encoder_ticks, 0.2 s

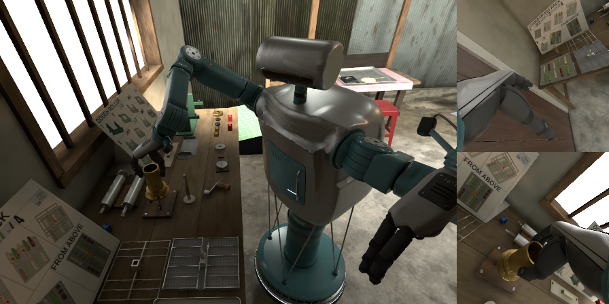R joints 142 23 -123 102 84 -78 107, 583 -158 151, 0 -1 -100, 83 -55 1, 56, tips 15 11 124, 21 82 125, 4 82 125. L joints -61 82 135 120 105 -108 25, 328 441 306, 0 0 -100, -100 0 0, 96, tips 15 12 123, 21 -106 124, 4 -106 125. Torso joints 185. Base. Camera 631 523 642, -36 -74 -56, -88 47 -6
3661,2314,651,3207,3008,1156,3261,56,15,11,124,21,82,125,4,82,125,1353,2982,3585,3408,3238,815,2335,96,15,12,123,21,-106,124,4,-106,125,185,0,0,2048

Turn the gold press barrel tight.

3662,2441,661,3279,2950,1338,2956,57,15,10,124,21,82,125,4,82,125,1353,2984,3586,3407,3237,813,2335,96,15,12,123,21,-106,124,4,-106,125,184,0,0,2048
